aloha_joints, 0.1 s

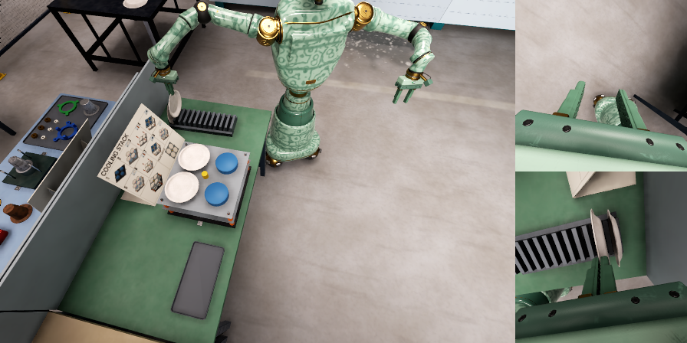R joints 62 120 -88 69 142 -78 -11, 106 -778 211, 8 -4 -100, -40 -92 1, 2. L joints 60 70 -48 113 111 -104 67, 468 351 217, 24 -11 -96, -8 -99 9, 50. Torso joints 339. Base. Camera 1190 -544 1127, -48 10 -87, 23 97 -2
[1.051, 1.214, -0.836, 1.977, 1.933, -1.822, 1.174, 0.46, 1.085, 2.096, -1.543, 1.203, 2.481, -1.353, -0.200, 0.01, 0.339, 0.000, 0.000, 0.000]

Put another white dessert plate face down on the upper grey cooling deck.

[1.051, 1.214, -0.836, 1.976, 1.933, -1.822, 1.173, 0.46, 1.010, 2.159, -1.381, 1.323, 2.420, -1.365, -0.126, 0.00, 0.339, 0.000, 0.000, 0.000]
